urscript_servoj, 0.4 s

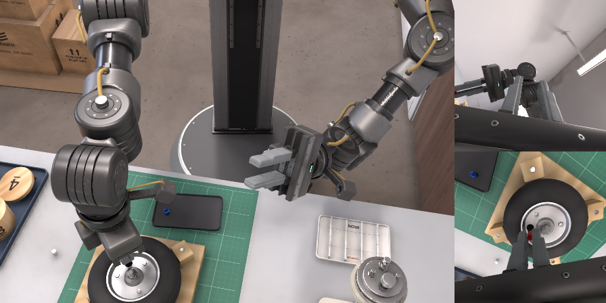R joints 75 -5 -1 16 13 -91 50, 750 -211 899, 0 0 -100, 84 54 0, 8. L joints 61 15 -107 65 61 9 -27, 683 -4 1020, 55 -68 48, -49 20 85, 24. Torso joints 718. Camera 1071 -41 1554, -62 -1 -78, 0 100 -1
servoj([1.3083, -0.0932, -0.0242, 0.2739, 0.2216, -1.5857, 0.8766]) # right
rq_move(236) # right
servoj([1.0709, 0.2695, -1.8605, 1.1411, 1.0699, 0.1506, -0.4798]) # left
rq_move(199) # left
set_torso([0.718])

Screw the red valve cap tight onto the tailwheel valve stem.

servoj([1.3124, -0.0969, -0.0220, 0.2654, 0.2544, -1.5781, 1.7432]) # right
rq_move(255) # right
servoj([1.0698, 0.2692, -1.8607, 1.1408, 1.0710, 0.1512, -0.4803]) # left
